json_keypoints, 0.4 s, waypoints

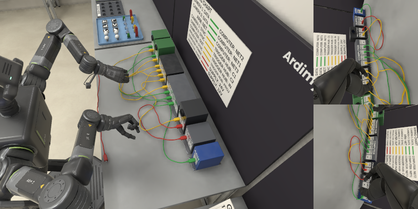R 489 -113 1003, 53 -46 -71, 65 76 0, 10, tips 15 29 125, 15 65 126, 6 43 74, -10 40 66, -21 39 59. L 492 246 1004, 50 50 -71, -71 70 -1, 10, tips 15 -29 124, 15 -65 126, 6 -43 74, -10 -40 66, -21 -39 60. Base. Camera 473 -581 1777, 15 61 -78, 97 -23 0
{"right": {"points": [425.3, -58.1, 1088.7, 479.7, -124.3, 1003.3, 499.1, -101.6, 1003.4], "thumb": [15.3, 29.3, 124.6], "index": [14.9, 65.0, 125.9], "middle": [6.4, 43.4, 74.1], "ring": [-10.0, 40.0, 65.9], "little": [-21.2, 38.8, 59.4]}, "left": {"points": [432.6, 186.5, 1089.3, 481.7, 256.6, 1003.8, 503.0, 235.6, 1004.1], "thumb": [15.4, -29.2, 124.3], "index": [14.9, -64.8, 125.6], "middle": [6.2, -43.3, 74.4], "ring": [-9.7, -40.3, 66.0], "little": [-21.1, -38.9, 59.7]}, "base": [0.0, 0.0, 0.000]}

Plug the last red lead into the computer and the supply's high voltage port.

{"right": {"points": [365.8, -49.9, 1073.7, 404.4, -126.9, 988.9, 428.3, -109.1, 988.8], "thumb": [15.1, 29.3, 124.6], "index": [14.7, 64.7, 125.8], "middle": [6.3, 43.6, 73.4], "ring": [-10.0, 40.6, 65.2], "little": [-20.7, 38.8, 59.5]}, "left": {"points": [373.7, 323.3, 1074.0, 405.3, 403.0, 988.8, 430.7, 387.4, 988.8], "thumb": [16.1, -29.1, 124.3], "index": [14.6, -64.6, 125.5], "middle": [6.0, -43.1, 74.0], "ring": [-9.8, -40.5, 65.5], "little": [-20.8, -38.8, 59.7]}, "base": [0.0, 0.1, 0.000]}
